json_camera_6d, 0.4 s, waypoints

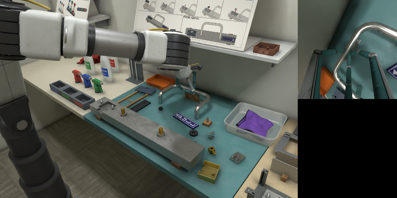R 222 -42 1215, 38 55 74, -57 77 -28, 13, tips 0 -19 198, 4 9 196, -4 9 195. Base. Camera 672, -8 -85 -52
{"arm": {"position": [0.222, -0.042, 1.215], "rotation": [0.724, 0.316, -0.613, -0.573, 0.770, -0.280], "gripper": 0.013, "thumb": [0.000, -0.019, 0.198], "index": [0.004, 0.009, 0.196], "middle": [-0.004, 0.009, 0.195]}, "base": [0.000, 0.000, 0.000]}

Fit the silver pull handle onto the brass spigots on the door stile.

{"arm": {"position": [0.218, -0.058, 1.203], "rotation": [0.724, 0.318, -0.612, -0.573, 0.771, -0.277], "gripper": 0.040, "thumb": [0.000, 0.017, 0.182], "index": [-0.028, -0.016, 0.175], "middle": [0.027, -0.016, 0.175]}, "base": [-0.001, 0.000, 0.000]}
